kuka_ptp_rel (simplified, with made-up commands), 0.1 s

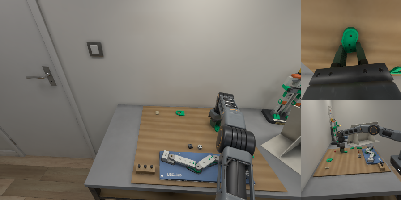R joints 17 64 39 0 77 -31, 664 -190 20, 0 0 -100, -23 97 0, 29. Torso joints 356. Base. Camera 28 173 622, 82 6 -57, 7 -100 0

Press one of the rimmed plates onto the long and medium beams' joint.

GRIP(0.2)
